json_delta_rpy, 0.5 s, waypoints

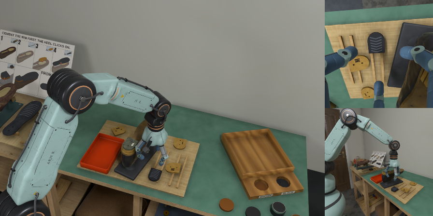R 300 -388 141, -1 -1 -100, 80 60 -1, 73, tips 0 -45 146, 38 22 147, -39 23 146. Base. Camera -627 -305 1141, 77 -8 -63, -5 -100 7

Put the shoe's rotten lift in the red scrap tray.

{"arm": {"position": {"x": 28.9, "y": 65.4, "z": 62.2}, "rotation": {"roll": 0.2, "pitch": -0.3, "yaw": -6.0}, "grip": 0.51, "thumb": {"thumb_x": 0.0, "thumb_y": -0.1, "thumb_z": 0.0}, "index": {"index_x": 0.5, "index_y": 0.2, "index_z": -0.1}, "middle": {"middle_x": -0.1, "middle_y": -0.1, "middle_z": 0.0}}}
